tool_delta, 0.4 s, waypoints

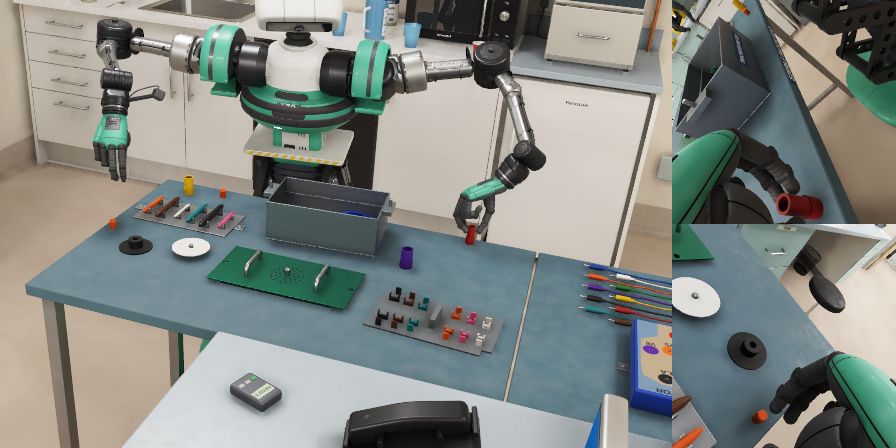R -468 778 1766, 1 100 0, 7 0 -100, 25, tips 15 27 125, 24 67 126, 6 66 125, -10 40 66, -21 39 60. L 382 857 1731, -5 98 -21, 98 1 -20, 17, tips 15 -29 124, 24 -62 125, 7 -62 125, -10 -40 66, -22 -39 60. Base. Camera 1750, 3 45 89, 100 -6 0

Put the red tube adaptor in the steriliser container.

R500500500500500500501t500500500i500501500m500500500r500500500l500500500 L500500500500500500483t500497500i500504500m500504500r500500500l500500500
